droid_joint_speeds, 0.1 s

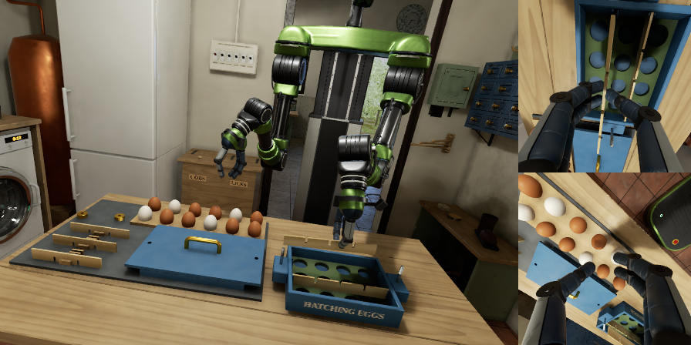R joints 5 1 137 -21 -93 -161, 467 -304 180, 11 -8 -99, -82 56 -14, 25, tips 0 -22 145, 12 20 146, -12 20 146. L joints -16 29 89 -16 -88 -157, 641 89 129, -11 1 -99, 97 20 -10, 0, tips 0 8 145, 12 -8 146, -12 -8 146. Torso joints 599. Base. Camera 1325 27 501, -92 -24 -32, -29 95 12

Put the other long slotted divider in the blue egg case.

[0.00, 0.00, 0.00, 0.00, 0.00, 0.00, 0.80, 0.000, 0.000, 0.000, 0.000, 0.000, 0.000, 0.000, 0.000, 0.000, 0.11, -0.15, 0.00, 0.05, 0.16, -0.05, 1.00, 0.000, 0.000, 0.000, 0.000, 0.000, 0.000, 0.000, 0.000, 0.000, 0.000, 0.000, 0.000, 0.00]
